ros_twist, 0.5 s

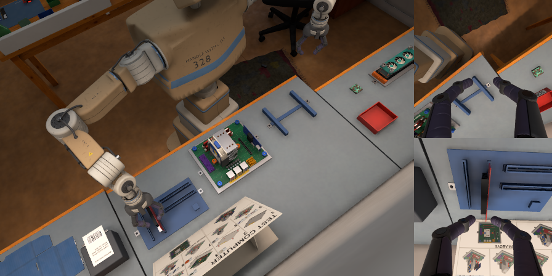R 369 -570 899, 34 -6 -94, 17 98 0, 28, tips 0 -23 146, 0 22 146. L 311 336 991, 0 0 -100, 70 71 0, 37, tips 0 27 146, 0 -27 146. Base. Camera 696 -502 1866, -39 26 -88, 68 73 -8

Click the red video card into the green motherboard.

right_twist: {linear: {x: -0.002, y: 0.006, z: -0.043}, angular: {x: 0.00, y: -0.01, z: 0.01}}
right_gripper: {position: 0.029}
right_thumb: {thumb_x: 0.000, thumb_y: 0.000, thumb_z: 0.000}
right_index: {index_x: 0.000, index_y: 0.000, index_z: 0.000}
left_twist: {linear: {x: 0.000, y: 0.000, z: 0.000}, angular: {x: 0.00, y: 0.00, z: 0.00}}
left_gripper: {position: 0.037}
left_thumb: {thumb_x: 0.000, thumb_y: 0.000, thumb_z: 0.000}
left_index: {index_x: 0.000, index_y: 0.000, index_z: 0.000}
cmd_vel: {linear: {x: 0.000, y: 0.000}, angular: {z: 0.000}}
